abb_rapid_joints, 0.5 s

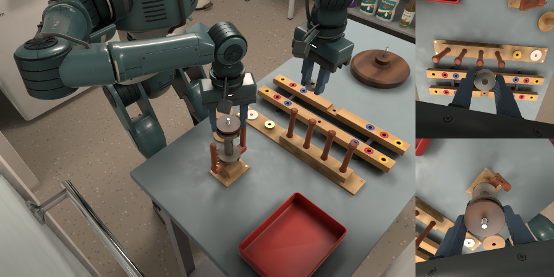R joints 104 35 -101 103 -80 84 -78, 445 -125 181, 0 0 -100, -58 -81 0, 54. L joints 118 6 -120 64 -53 81 128, 542 38 249, 0 0 -100, -99 16 0, 29. Torso joints 400. Base. Camera 820 -498 736, -51 42 -75, 69 73 -6
T_ROB_R: MoveAbsJ [103.8,35.3,-101.2,103.3,-79.6,84.2,-77.9], vmax, fine, tool0;
T_ROB_R: g_MoveTo 54.2;
T_ROB_L: MoveAbsJ [118.0,6.4,-120.1,64.2,-53.0,81.2,128.2], vmax, fine, tool0;
T_ROB_L: g_MoveTo 28.6;
Set_torso [400.0];
Set_base [0.0,0.0,0.0];

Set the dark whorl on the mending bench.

T_ROB_R: MoveAbsJ [107.4,35.9,-98.1,103.2,-75.7,88.8,-80.2], vmax, fine, tool0;
T_ROB_R: g_MoveTo 40.3;
T_ROB_L: g_MoveTo 14.9;
